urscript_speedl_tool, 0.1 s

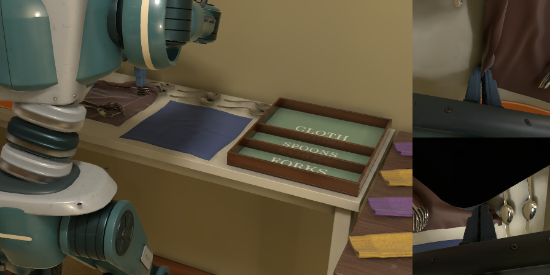R -175 670 1609, 1 100 0, 43 0 90, 2. L -323 701 1676, -1 100 0, -44 -1 -90, 5. Base. Camera 719, 0 46 89, 100 -1 0

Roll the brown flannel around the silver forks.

speedl(in_tool([0.000, 0.000, 0.000, 0.00, 0.00, 0.00]), a=5) # right
rq_move(244) # right
speedl(in_tool([-0.018, 0.001, 0.000, 0.00, 0.00, 0.00]), a=5) # left
rq_move(244) # left
set_base([0.000, 0.000, 0.00])
